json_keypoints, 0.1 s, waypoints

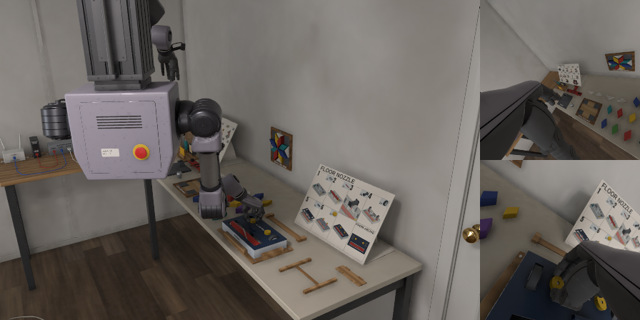R 480 -368 67, 1 0 -100, 33 -94 1, 20, tips 14 28 124, 22 63 125, 5 63 124, -12 43 56, -28 40 51. L 643 -31 668, 0 0 -100, -100 0 0, 96, tips 15 12 123, 26 -105 124, 5 -106 125, -16 -106 122, -40 -102 103. Base. Camera -1198 -352 967, 94 2 -35, 1 -100 -2
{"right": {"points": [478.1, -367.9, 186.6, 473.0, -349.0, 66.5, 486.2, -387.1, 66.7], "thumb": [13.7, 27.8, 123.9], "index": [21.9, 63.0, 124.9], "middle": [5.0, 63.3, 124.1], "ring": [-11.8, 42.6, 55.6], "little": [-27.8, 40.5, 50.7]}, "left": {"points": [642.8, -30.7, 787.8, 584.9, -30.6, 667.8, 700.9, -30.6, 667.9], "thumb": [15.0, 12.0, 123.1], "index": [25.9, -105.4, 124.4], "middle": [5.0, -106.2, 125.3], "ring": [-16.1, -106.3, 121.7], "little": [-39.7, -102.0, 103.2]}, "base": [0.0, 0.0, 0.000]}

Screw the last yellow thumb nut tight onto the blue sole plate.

{"right": {"points": [481.7, -368.3, 187.5, 485.7, -358.3, 67.3, 476.5, -381.3, 67.7], "thumb": [18.3, 48.4, 117.4], "index": [20.9, 52.8, 121.8], "middle": [5.0, 56.3, 121.3], "ring": [-11.5, 41.9, 56.2], "little": [-27.3, 39.5, 51.7]}, "left": {"points": [643.1, -30.7, 787.9, 585.1, -30.7, 667.9, 701.1, -30.6, 668.0]}, "base": [0.4, -0.1, 0.000]}
